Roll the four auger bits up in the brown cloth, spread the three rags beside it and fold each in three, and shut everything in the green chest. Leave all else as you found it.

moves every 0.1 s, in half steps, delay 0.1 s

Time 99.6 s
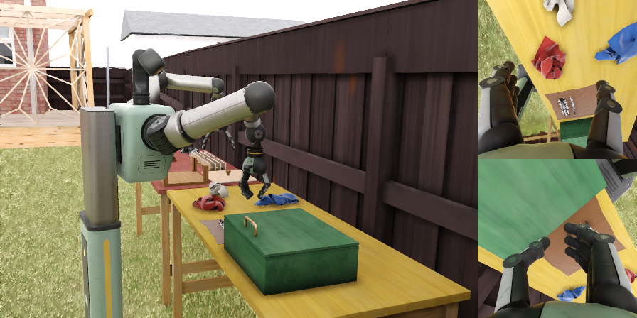C511 R521614656500600500406500535023t500479645i523519646m500520646r477520646e517520586 L487590800500600500600500492126t500576645i523426647m500426647r477426647e413509798

B505513455
B503511463
B502507474
B501503486
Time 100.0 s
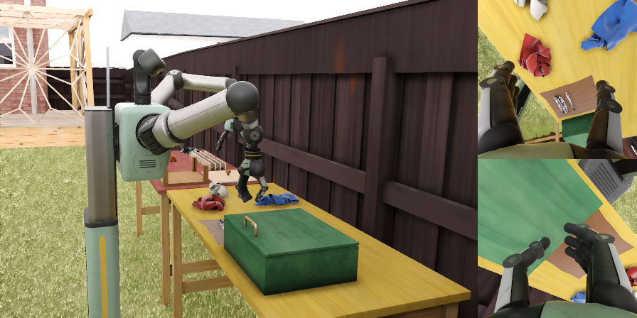C511 R519614647500600500411500545023t500479645i523519646m500520646r477520646e506520578 L501590794500600500598500481126t500576645i523426647m500426647r477426647e428509800

hold
hold
hold
hold
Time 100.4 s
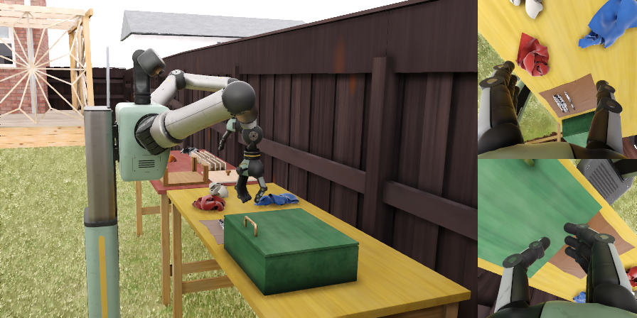C511 R518614646500600500411500546023t500479645i523519646m500520646r477520646e506520577 L502590793500600500598500480126t500576645i523426647m500426647r477426647e429509800

R484500517500488500500t500498500i500502500m500502500r500502500 L488514470500494500500t500498500i500501500m500501500r500501500e499492496
R467500533500474500500t500495500i500506500m500505500r500505500 L478528440500486500500t500495500i500505500m500505500r500505500e495494497
R461500541500468500500t500493500i500507500m500506500r500506500 L473532427500484500500t500492500i500508500m500508500r500508500e499504502
R461502539500470500500i500505500 L473532428500484500500t500490500i500510500m500510500r500510500e505512505
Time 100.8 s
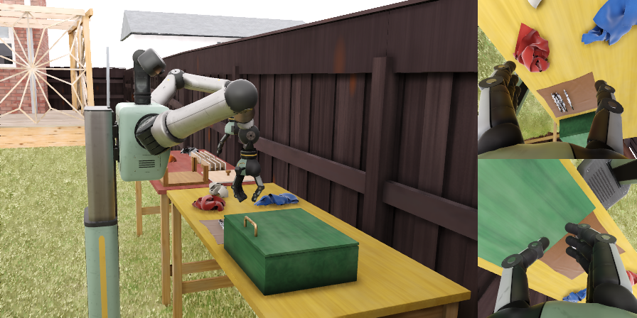C511 R513614652500600500405500532030t500476645i523523646m500523646r477523646e508518583 L499595783500600500599500488122t500571645i523431647m500431647r477431647e427508801

R463502541500470500500t500497500 L475534430500484500500t500490500i500510500m500510500r500510500e511512503
R463502541500470500500 L475534430500484500500t500491500i500511500m500511500r500511500e515510500
R463500541500470500500 L475532430500484500500t500493500i500511500m500511500r500511500
R463500539502470499500 L475532428500484500500t500494500i500511500m500511500r500511500
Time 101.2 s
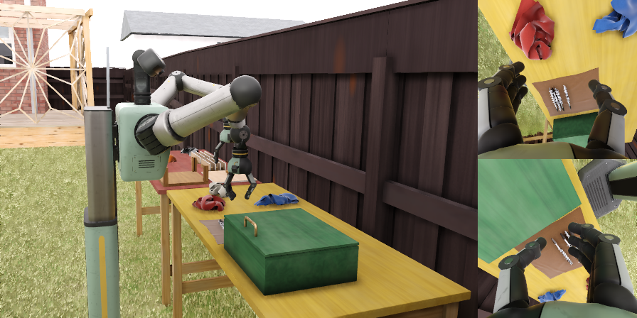C511 R505614661500600499400500509035t500473645i523526646m500526647r477526646e511515593 L494603768500600501600500500099t500560646i523444647m500444647r477444647e430510801

R463502539502470501500 L475532430498484501500t500494500i500511500m500511500r500511500
R463502541501470502500 L475534428498484501500t500493500i500511500m500511500r500511500
R465500540500470500500 L475532430500484500500t500492499i500511500m500511500r500511500
R463502539500470500500e504488557 L475534428500484500500t500491499i500512500m500512500r500512500
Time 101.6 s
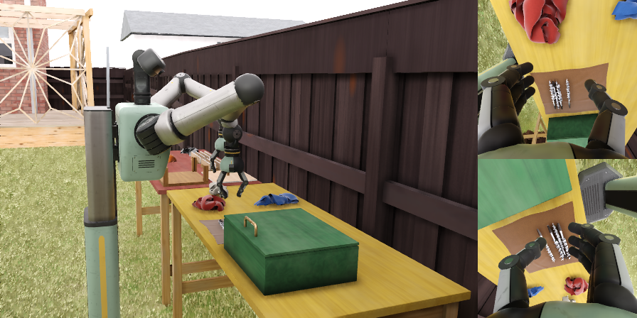C511 R498615670500600500401500487035t500473645i523526646m500526647r477526646e513513604 L488610753500600500599500513079t500554646i523457647m500457647r477457647e437513799

R465506534500470500500 L475534428499484498500t500490500i500512500m500512500r500512500
R471510530500472500500 L475532430499484498500t500490500i500512500m500512500r500512500
R476518521502482499500 L475532430500484500500t500490500i500505500m500505500r500505500
R485526512502494499500 L478532433500484500500t500490500i500505500m500505500r500505500
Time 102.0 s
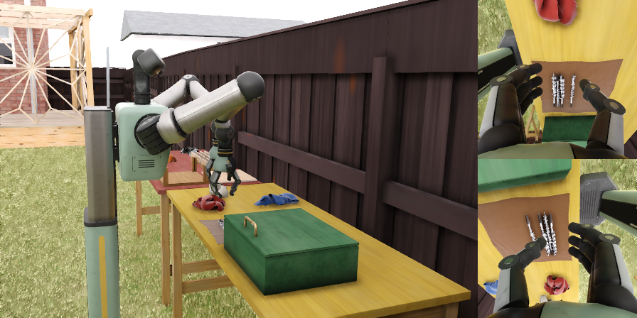C511 R492618677500600500405500468035t500473645i523526646m500526647r477526646e514513615 L483618737500600500597500525056t500543645i523470647m500470647r477470647e447515794

R490532503 L480534439500486500500t500490500i500504500m500504500r500504500
R494536500 L482536449498490501500t500489500
R495538497 L484536461t500498499i500502499m500502499r500502499
R494538500 L486536469500498500500t500490498i500507499m500507499r500507499
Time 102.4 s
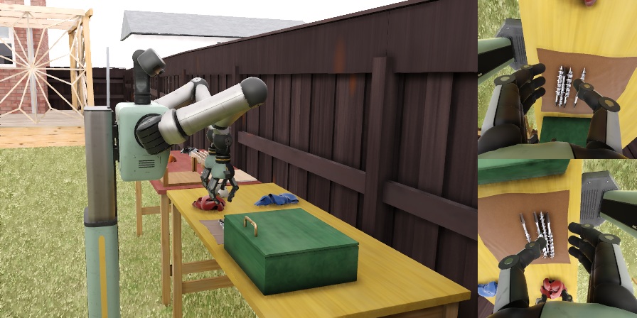C511 R491625677500600500405500468035t500473645i523526646m500526647r477526646e517518619 L480626726500600500595500532042t500533645i523473647m500473647r477473647e457519787

R494538500 L489536474t500498500i500501500m500501500r500501500
R495538497 L490536478t500495500
R495536497e508522514 L491536482t500495500i500501500m500501500r500501500
R493538498 L491536482t500498500i500498500m500498500r500498500
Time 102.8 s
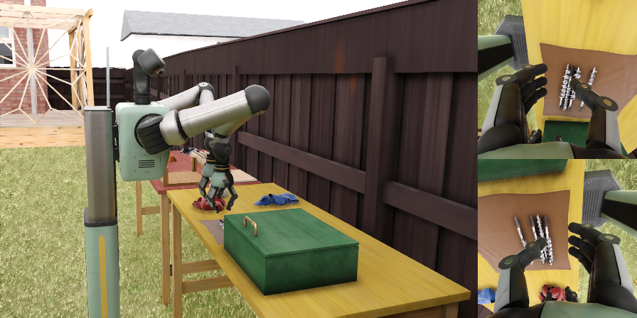C511 R490634677500600500405500468035t500473645i523526646m500526647r477526646e519524622 L478634721500600500595500532036t500529645i523475647m500475647r477475647e464524783

R494538500 L491538480
R496538499 L490536478i500498500m500498500r500498500
R496538499 L491536480
R493536498 L491534482
